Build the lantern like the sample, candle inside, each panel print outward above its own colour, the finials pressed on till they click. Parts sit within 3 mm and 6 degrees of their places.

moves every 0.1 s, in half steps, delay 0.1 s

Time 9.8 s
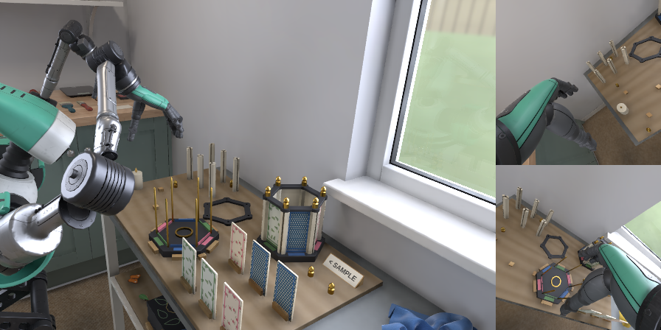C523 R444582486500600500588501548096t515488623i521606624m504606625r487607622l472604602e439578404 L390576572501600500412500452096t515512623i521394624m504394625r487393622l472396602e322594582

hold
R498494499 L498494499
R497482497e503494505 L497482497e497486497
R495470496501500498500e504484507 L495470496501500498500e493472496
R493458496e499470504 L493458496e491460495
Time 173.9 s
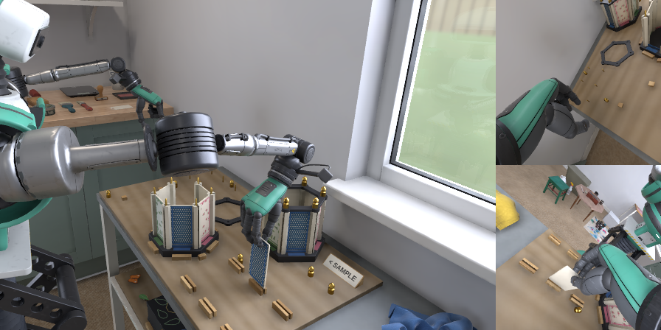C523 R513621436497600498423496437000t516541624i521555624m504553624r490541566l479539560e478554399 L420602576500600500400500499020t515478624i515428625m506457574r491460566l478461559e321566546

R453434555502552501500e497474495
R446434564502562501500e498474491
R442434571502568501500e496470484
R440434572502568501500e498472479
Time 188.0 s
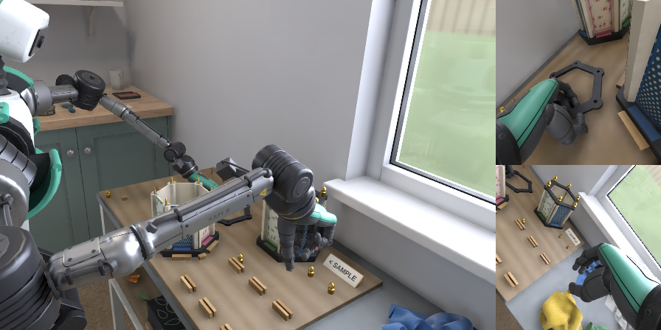C523 R524601388500600500553500585024t515527624i523566625m506566625r490541566l479539560e445566321 L475658527502597475400500491005t518469607i519440608m506456570r490460562l479461556e379569549

hold
Ll502502502
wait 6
L501500498
L500494500
L500480500
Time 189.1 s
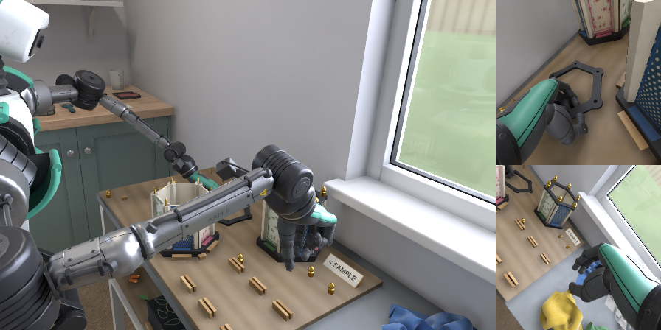C523 R524602388500600500553500584024t515527624i523566625m506566625r490541566l479539560e445566321 L475658527502597475400500492005t518469607i519440609m506456569r490460562l481465559e379569549

L500464500e493478504
L500456500e491474504
L500456500e486478504
L500462500e491486504
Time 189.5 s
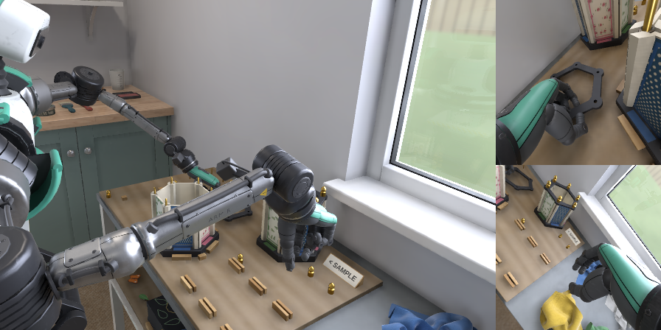C523 R524601388500600500553500584024t515527624i523566625m506566625r490541566l479539560e445566321 L475651527502597475400500492005t518468607i519440609m506456569r490460562l481465559e377564550

L498476499e493490502
L500486500
hold
hold
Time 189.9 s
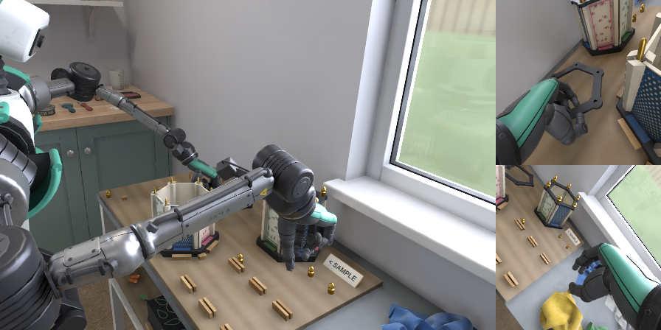C523 R524601388500600500553500584024t515527624i523566625m506566625r490541566l479539560e445566321 L475646527502597475400500492005t518468607i519440609m506456569r490460562l481465559e376563550

hold
L499486498
L495470494501502498500
L492442491501504498500
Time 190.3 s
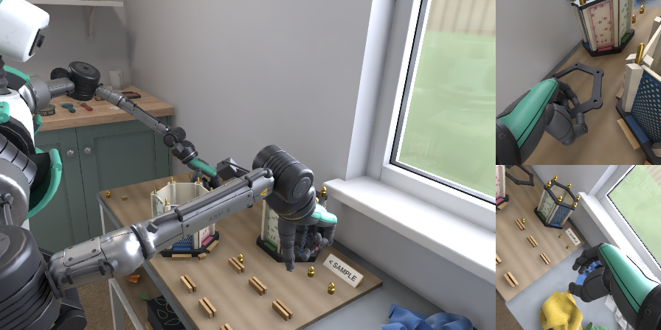C523 R524602388500600500553500585024t515527624i523566625m506566625r490541566l479539560e445566321 L475645526502597475400500492005t518468607i519440609m506456569r490460562l481465559e375562550

L489420487500506500500
L486400483500508500500e467462505
L481394478500510500500
L474400468498516499500
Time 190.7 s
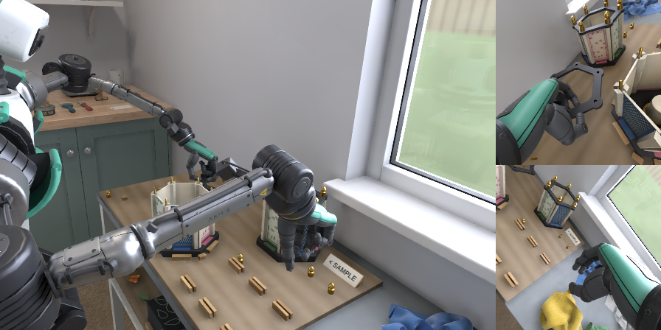C523 R524602388500600500553500585024t515527624i523566625m506566625r490541566l479539560e445566321 L472628523502597475400501496005t518468607i519440609m506456569r490460562l481465559e369557551

L465414455498520499500
L453438441500528500500
L442460427501534498500e470494504
L435482417499538498500e474498503
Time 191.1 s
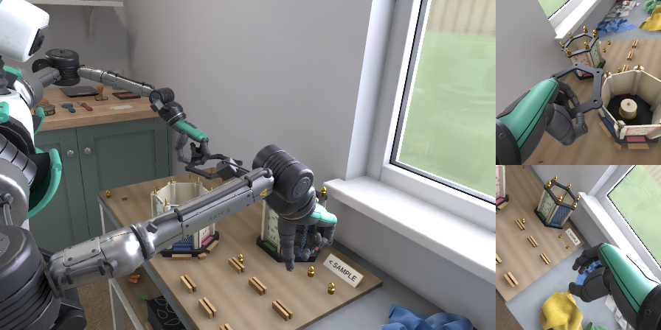C523 R524602388500600500553500585024t515527624i523566625m506566625r490541566l479539560e445566321 L462611511498597475401502516005t518468607i519440609m506456569r490460562l481465559e360552552

L431494414498538499500e479504502
L441502425498534499500e482508503
L453508441498526499500e491508502
L469512462498516499500e496506501
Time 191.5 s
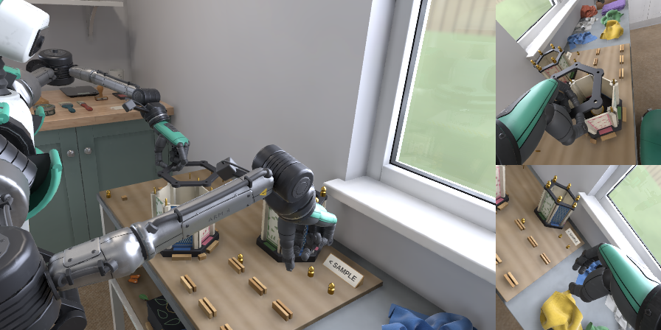C523 R524601388500600500553500585024t515527624i523566625m506566625r490541566l479539560e445566321 L451611496494597476407503537005t518468607i519440609m506456569r490460562l481465559e357553553

L485512481498510501500
L494506492
hold
L500500500
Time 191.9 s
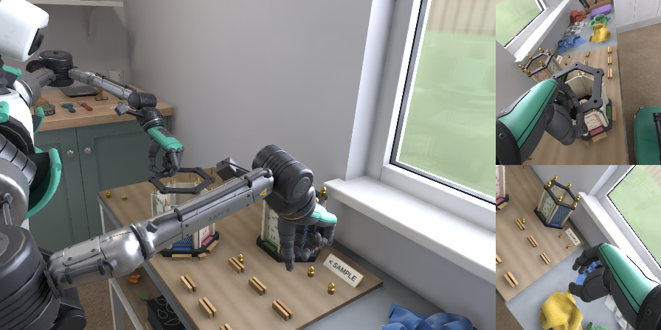C523 R524602388500600500553500584024t515527624i523566625m506566625r490541566l479539560e445566321 L448612492492597476410503543005t518468607i519440609m506456569r490460562l481465559e357554553

hold
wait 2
L502504501501500498500
L502510501
L501518502
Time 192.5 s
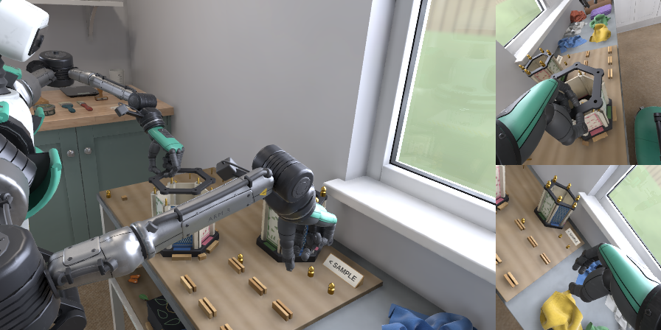C523 R524602388500600500553500585024t515527624i523566625m506566625r490541566l479539560e445566321 L448614492492597476410504543005t518468607i519440609m506456569r490460562l481465559e357554553

L501522502
L500524500
L500520500
L500518500
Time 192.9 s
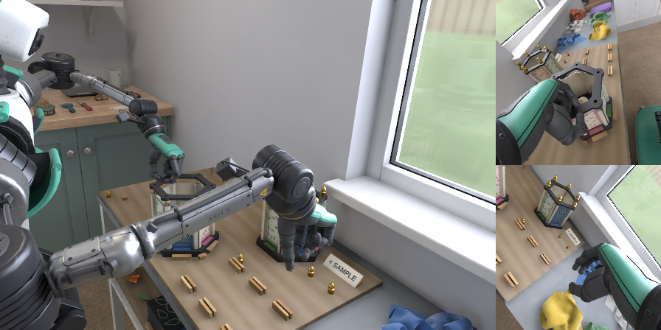C523 R524602388500600500553500584024t515527624i523566625m506566625r490541566l479539560e445566321 L448618493492597476410504543005t518468607i519440609m506456569r490460562l481465559e358556553

L500518500499500498500
L500514500
L499508502
L500504500
